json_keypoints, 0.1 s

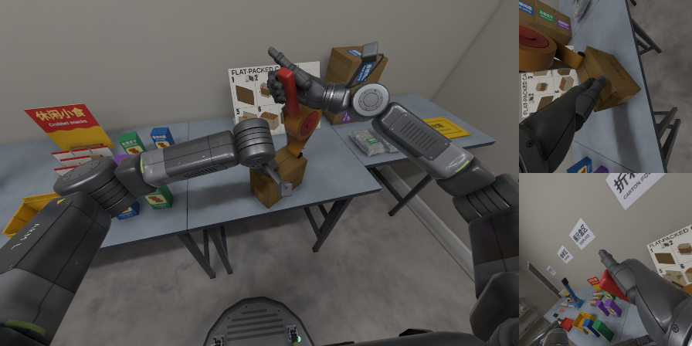R 505 -61 1179, -16 98 -15, 96 18 19, 0, tips 65 96 79, 21 40 79, 5 39 75, -12 38 70, -29 46 70. L 444 -23 944, 14 46 -88, -63 72 28, 29, tips 55 -104 74, 27 -143 96, 5 -153 102, -18 -144 97, -40 -123 85. Base. Head -6 46. Camera 93 -10 1374, 66 -7 -75, -11 -99 0
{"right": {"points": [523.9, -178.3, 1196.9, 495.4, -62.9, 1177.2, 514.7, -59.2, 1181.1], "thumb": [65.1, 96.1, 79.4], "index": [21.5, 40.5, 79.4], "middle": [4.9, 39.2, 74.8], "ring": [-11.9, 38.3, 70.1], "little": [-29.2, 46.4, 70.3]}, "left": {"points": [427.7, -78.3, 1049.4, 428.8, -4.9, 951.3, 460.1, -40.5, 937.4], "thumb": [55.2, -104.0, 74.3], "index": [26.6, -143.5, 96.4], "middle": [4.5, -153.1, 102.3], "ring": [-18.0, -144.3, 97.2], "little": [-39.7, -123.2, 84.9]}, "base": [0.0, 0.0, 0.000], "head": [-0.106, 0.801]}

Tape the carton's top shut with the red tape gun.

{"right": {"points": [512.8, -161.3, 1192.2, 484.6, -46.4, 1170.0, 503.8, -42.6, 1174.1], "thumb": [65.1, 95.3, 79.6], "index": [21.6, 39.9, 75.7], "middle": [5.0, 39.4, 70.9], "ring": [-11.9, 39.3, 67.7], "little": [-29.2, 46.4, 70.5]}, "left": {"points": [430.7, -79.9, 1037.2, 432.3, -6.4, 940.9, 453.8, -30.4, 929.0], "thumb": [55.9, -104.3, 73.9], "index": [31.3, -133.3, 107.0], "middle": [5.5, -151.4, 104.3], "ring": [-18.1, -144.3, 97.2], "little": [-40.3, -123.1, 85.2]}, "base": [0.1, 0.0, 0.000]}
